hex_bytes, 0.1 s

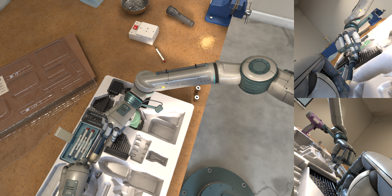R -129 657 168, -39 79 -48, -48 -62 -62, 0, tips 21 45 80, 18 50 119, 6 37 88, -8 32 78, -20 32 71. L -195 660 75, 4 89 45, -11 45 -88, 0, tips 22 -45 80, 18 -46 118, 6 -36 86, -9 -32 78, -20 -32 71. Camera 738, -2 90 44, 100 2 0

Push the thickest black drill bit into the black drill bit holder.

8027F881B7ED7FB800FFF800800800800800800800800800800800800800800800800800800800800800FFF800800800800800800800800800800800800800800800
